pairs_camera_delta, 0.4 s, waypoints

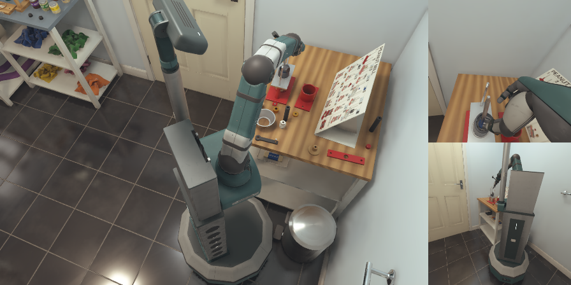R 345 -397 1511, -20 27 94, 83 -46 31, 28, tips 15 17 124, 16 76 126, 7 44 74. Base. Camera 2125, -6 -51 -86

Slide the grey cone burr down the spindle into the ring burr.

position x=+3 y=+20 z=+35 rotation rx=-0.3 ry=+0.5 rz=-3.2 grip=+2 thumb thumb_x=+0 thumb_y=-1 thumb_z=+0 index index_x=-1 index_y=+0 index_z=+0 middle middle_x=+0 middle_y=+0 middle_z=+0 | base forward=+0 left=+0 turn_left=+0.0
